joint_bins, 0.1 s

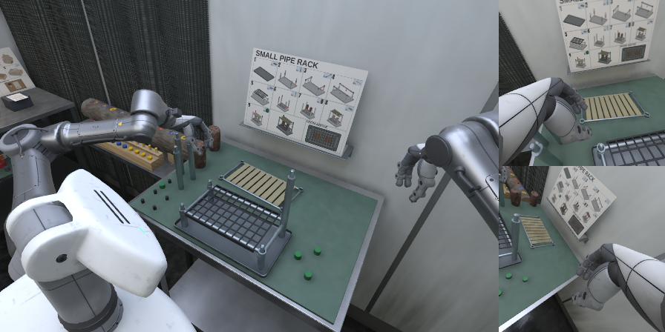R joints 91 86 -54 107 104 -78 20, 607 -332 337, -1 0 -100, 88 47 -1, 35, tips 14 25 134, 26 77 136, 6 76 135, -11 43 71. L joints 57 84 -35 130 74 -66 83, 603 263 223, 10 -45 -89, -99 -16 -2, 35, tips 14 -25 134, 26 -76 136, 6 -76 135, -11 -43 71. Torso joints 660. Base. Camera -1 -262 745, 69 40 -60, 52 -85 4

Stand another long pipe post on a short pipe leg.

128 128 128 128 128 128 128 86 128 128 128 128 128 128 128 128 128 128 128 128 117 145 135 129 138 139 123 86 128 128 128 128 128 128 128 128 128 128 128 128 128 128 128 128
